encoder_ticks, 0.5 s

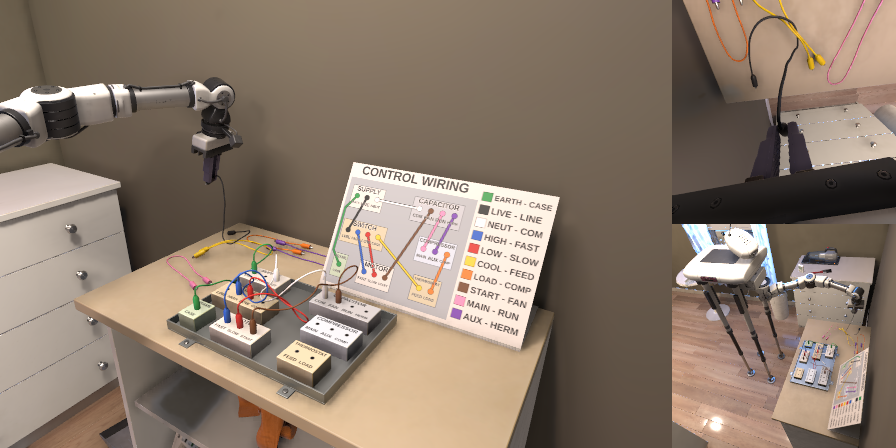R joints -27 99 98 50 -90 -96 62, 916 78 197, -2 23 -97, -99 -11 -1, 11. Torso joints 673. Base. Camera 90 -835 560, 78 49 -39, 53 -85 1
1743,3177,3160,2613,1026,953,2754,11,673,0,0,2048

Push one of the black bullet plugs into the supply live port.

1644,3224,2989,2599,858,1013,2451,1,672,0,0,2048
